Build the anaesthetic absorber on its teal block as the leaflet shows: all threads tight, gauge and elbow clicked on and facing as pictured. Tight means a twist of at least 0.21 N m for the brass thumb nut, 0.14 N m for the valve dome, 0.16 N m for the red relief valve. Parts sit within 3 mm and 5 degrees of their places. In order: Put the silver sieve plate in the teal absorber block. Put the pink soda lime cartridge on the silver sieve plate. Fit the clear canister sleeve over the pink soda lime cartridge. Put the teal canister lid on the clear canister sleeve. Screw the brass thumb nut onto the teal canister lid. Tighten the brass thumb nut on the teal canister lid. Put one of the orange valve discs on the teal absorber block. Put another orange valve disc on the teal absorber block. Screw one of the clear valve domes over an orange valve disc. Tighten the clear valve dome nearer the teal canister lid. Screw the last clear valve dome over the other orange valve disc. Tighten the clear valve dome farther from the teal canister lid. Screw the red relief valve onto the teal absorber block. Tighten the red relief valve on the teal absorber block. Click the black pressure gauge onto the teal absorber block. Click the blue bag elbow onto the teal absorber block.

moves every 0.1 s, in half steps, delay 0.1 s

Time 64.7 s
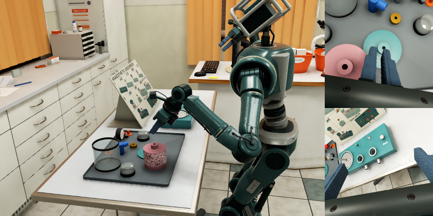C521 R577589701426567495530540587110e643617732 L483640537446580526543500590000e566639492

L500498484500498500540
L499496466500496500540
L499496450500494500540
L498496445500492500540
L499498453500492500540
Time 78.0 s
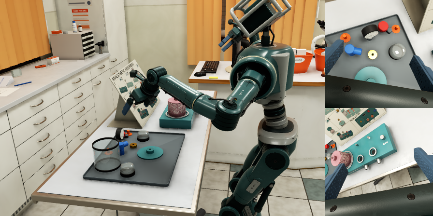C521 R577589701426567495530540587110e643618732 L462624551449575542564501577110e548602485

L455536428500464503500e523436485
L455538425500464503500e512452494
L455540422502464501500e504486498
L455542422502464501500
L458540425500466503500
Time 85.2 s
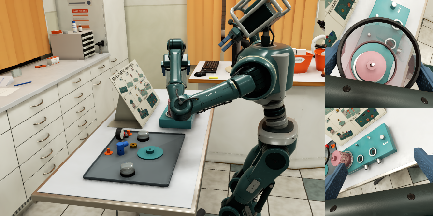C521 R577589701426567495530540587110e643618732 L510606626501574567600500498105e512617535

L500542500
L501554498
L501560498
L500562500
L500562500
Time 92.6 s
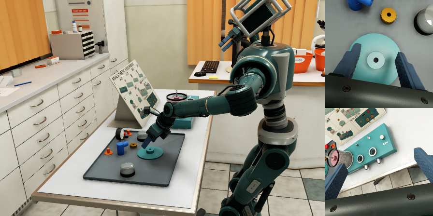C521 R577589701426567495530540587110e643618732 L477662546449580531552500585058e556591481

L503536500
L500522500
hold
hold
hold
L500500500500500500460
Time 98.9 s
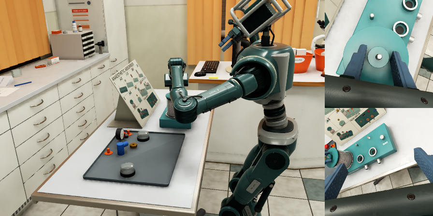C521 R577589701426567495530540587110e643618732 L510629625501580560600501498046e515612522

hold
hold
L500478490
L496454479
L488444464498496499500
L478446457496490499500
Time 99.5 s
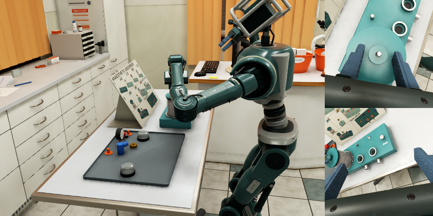C521 R577589701426567495530540587110e643618732 L510622622500580560600501498046e516609520

L474460459491480498500
L472476462490470497510
L468490464488466496500
L463498460487466497500
L455512451487468497500
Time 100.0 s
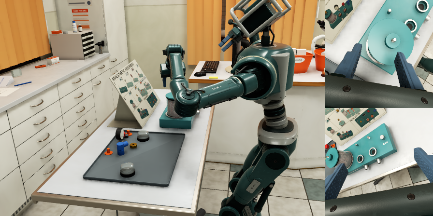C521 R577589701426567495530540587110e643618732 L501615609488586550597499525056e517602516

L448524443488468496500
L444538439488468496500
L444546439488470496500
L457540452491470492500
L469528465493468492500
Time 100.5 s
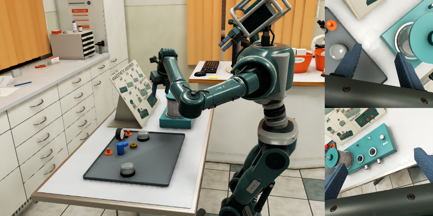C521 R577589701426567495530540587110e643618732 L486624594480591536585498553056e521603509

L477526471493468489500
L477528471493468489500
L475528470493468489500
L474528469494466488500
L475530470494466488500
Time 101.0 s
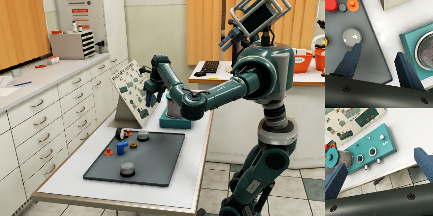C521 R577589701426567495530540587110e643618732 L479631586480595525564493576056e521604509

L475532467493468489500
L474532466493468489500
L474534466493468489500
L472536467493468489500
L471538466494466488500
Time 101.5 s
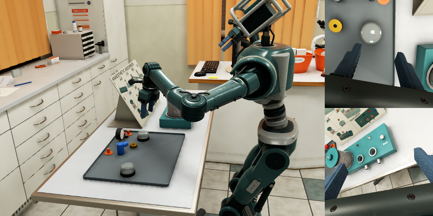C521 R577589701426567495530540587110e643618732 L473640578484598515540493591056e521606509

L471538463494466488500
L470540460493468489500
L470542460493468489500
L469542462493468489500
L471540463493468489500e491502514
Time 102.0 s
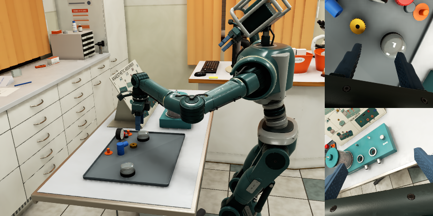C521 R577589701426567495530540587110e643618732 L464651567493600505508495600056e520609512

L472540465493470489500
L477530474496476492500
L484522482497484495500
L492510491498492499500
hold
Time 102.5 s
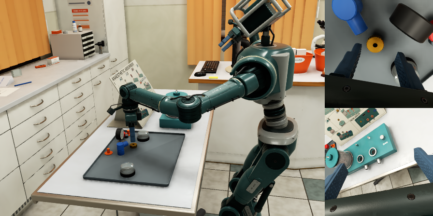C521 R577589701426567495530540587110e643618732 L458659560500600500486500599056e518610515

hold
hold
L501518496
L503536493
L505542494
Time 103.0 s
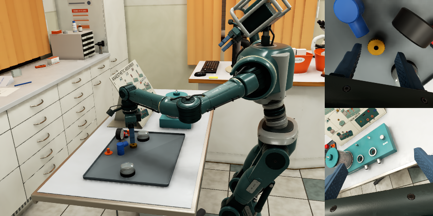C521 R577589701426567495530540587110e643618732 L458663559500600500486500599056e519611514

L503538497
L500524500
hold
hold
hold
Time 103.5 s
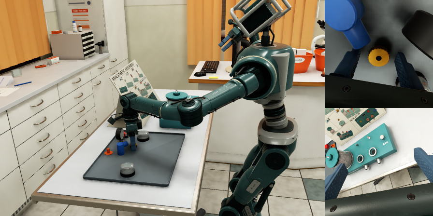C521 R577589701426567495530540587110e643618732 L459668559500600500486500599056e519613514

L503500500498500499489
L503500500498500499460
L502500501500500500460
L500498500500500500460
L500500500500500500465
hold
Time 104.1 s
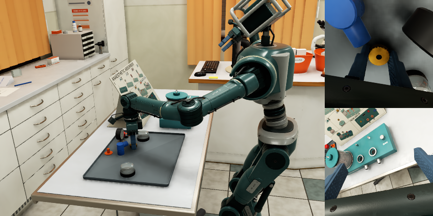C521 R577589701426567495530540587110e643618732 L459668559500600500486500599030e519613514

hold
hold
hold
L502476501
L503450505
L512428517500494500500
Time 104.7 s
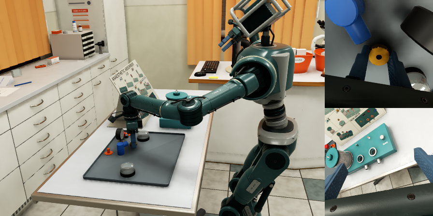C521 R577589701426567495530540587110e643618732 L459663559500600500486500599030e519611514

L523420532500488500500
L538428549500482500500
L549444563500478500500
L553452571500476500500
L553454574498474499500
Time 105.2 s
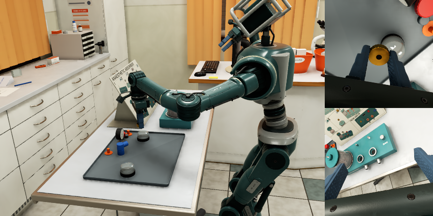C521 R577589701426567495530540587110e643618732 L472644575499600500466500594030e517607516

L555456572498474499500e481470526
L555456572500474500500e480454528
L555454572501474498500e481456533
L556456574501474498500e481448536
L556456574500474500500e484446541
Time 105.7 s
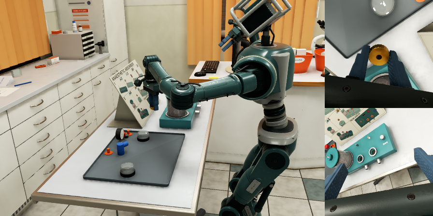C521 R577589701426567495530539587110e643618732 L487632596500600500444500583030e512596525

L555454572500476500500e485448547
L555454572500476500500e487452551
L555456572500474500500e490448556
L555456572500474500500e495446557
L555456572501474498500e497456564
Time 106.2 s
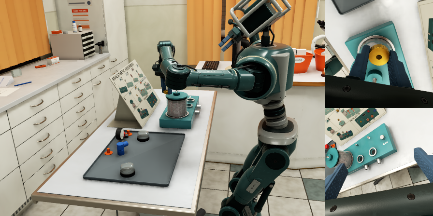C521 R577589701426567495530539587110e643618732 L501621613500600500428500569030e509582540

L554462570501474498500e502452561
L549472563500476500500e506454556
L531500541500484500500e504478537
L513524519
L502522504
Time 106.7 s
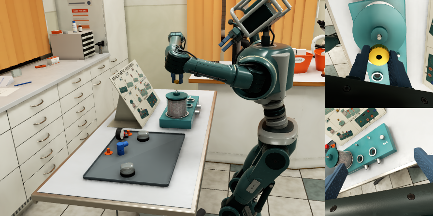C521 R577589701426567495530540587110e643618732 L512618627500600500417501556030e509574553

L500508500
hold
hold
L496504489
L492506481
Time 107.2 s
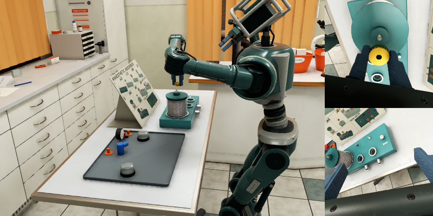C521 R577589701426567495530540587110e643618732 L512620626501600500417500556030e509575552

L492508481
L494508488
L498512496
L498514499
L500514500
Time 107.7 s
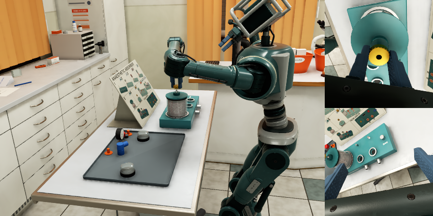C521 R577589701426567495530540587110e643618732 L510623623501600500417501556030e509577549

L501512498
L500512500
L500512500
L500508500
hold
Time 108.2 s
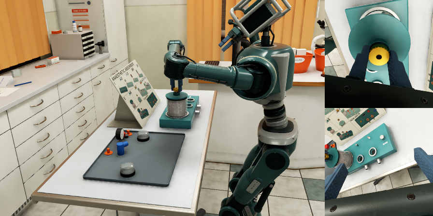C521 R577589701426567495530540587110e643618732 L510626623500600500417500556029e508578548

hold
L501502498500518500500
L501502498500538500500
L501502498500564500500
L501504498500588500500
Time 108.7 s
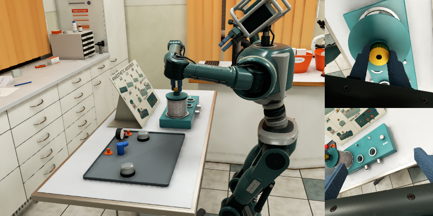C521 R577589701426567495530540587110e643618732 L510626623500600500436500576029e508579549

L500504500501600498500
L500504500501602498500
L500504500501600498500
L500504500501600498500
L500504500501602498500
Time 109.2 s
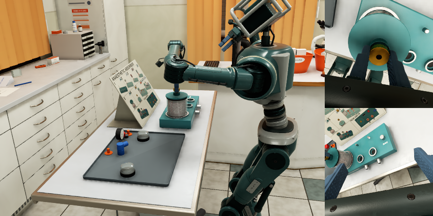C521 R577589701426567495530540587110e643618732 L510626623500600500533500594029e508583549

L500502500501602498500
L500502500501602498500
L500502500500602497500
L500502500500600497500e499504504
L502502501501600496500
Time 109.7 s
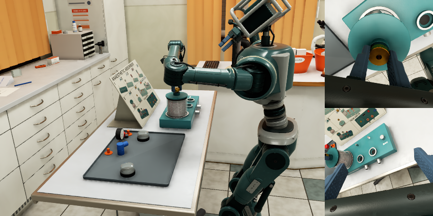C521 R577589701426567495530540587110e643618732 L510626623499600500593501536029e507585549

L502502501503600497500
L502502501503600497500
L502502501501602496500
L502500501501602496500e500500500
L502500501501600496500e503484497
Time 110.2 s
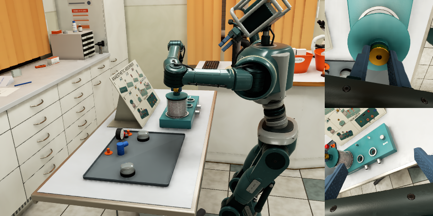C521 R577589701426567495530539587110e643618732 L510626623499600500578500437029e507586550

L502500501500600497500
L502500501500600497500
L503500500500600497500
L503500500500602497500
L503500500500602497500e499504504
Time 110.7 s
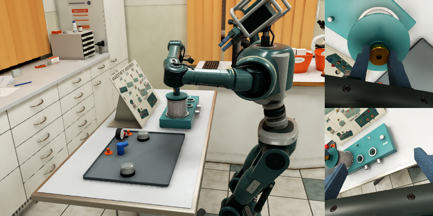C521 R577589701426567495530540587110e643617732 L510626623499600500503500400029e507587550

L503500500500600497500
L503500500500600497500e502486501
L503500500500600497500
L503500500500600497500e501494498
L503500500500602497500
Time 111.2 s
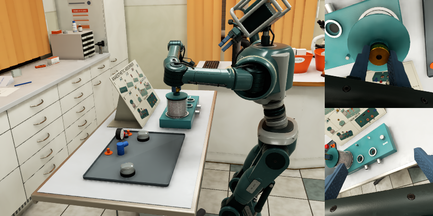C521 R577589701426567495530539587110e643618732 L510626623499600500415500447029e507585549

L501500498500594497500
L501500498500558497500
hold
hold
L501500498500500497500
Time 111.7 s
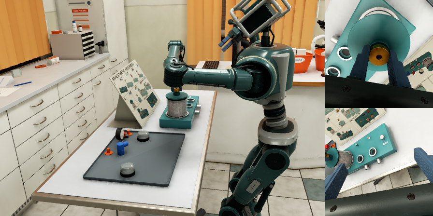C521 R577589701426567495530540587110e643617732 L510626623499600500402499480029e507586550

hold
L501500498500500497512
hold
L501500498
hold
L500500500500492500500
L500500500500456500500
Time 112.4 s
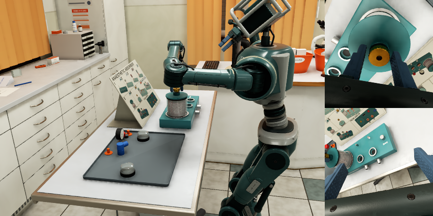C521 R577589701426567495530540587110e643617732 L510626623500600500402500479041e507586549

L500500500499418502500
L500500500499400502500
L500500500500396500500
L500500500500394500500e501488498
L500500500499396502500
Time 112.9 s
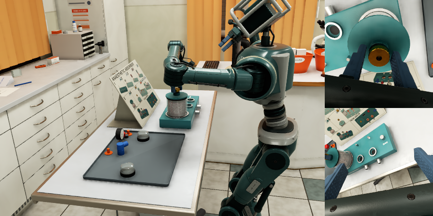C521 R577589701426567495530540587110e643617732 L510626623500600500448500415041e507584549

L500500500499396502500
L500500500500396500500
L500498500500396500500
L500500500500396500500e503486500
L500500500500394500500
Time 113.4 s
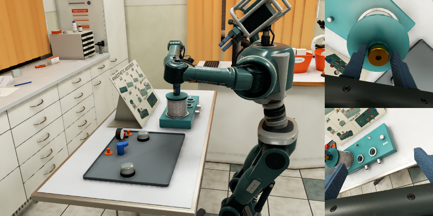C521 R577589701426567495530539587110e643618732 L510626623500600500551500414041e508581549

L500500500499394502500
L500500500499396502500
L502500501500396500500e503484500
L500500500500396500500
L500500500499396502500
